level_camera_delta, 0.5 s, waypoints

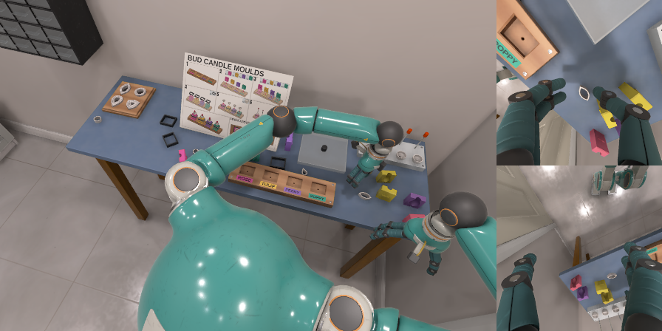R 408 718 230, 0 100 0, -76 0 65, 126, tips 0 -75 146, 12 74 147, -12 74 147. L 405 843 518, 1 100 0, 82 -1 57, 40, tips 0 29 145, 12 -28 146, -12 -28 147. Base. Camera 929, 2 83 56, 100 -3 0

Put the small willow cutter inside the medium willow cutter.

R500500500 L541537472500440500501t500500500i500500500m500500500 B500500500
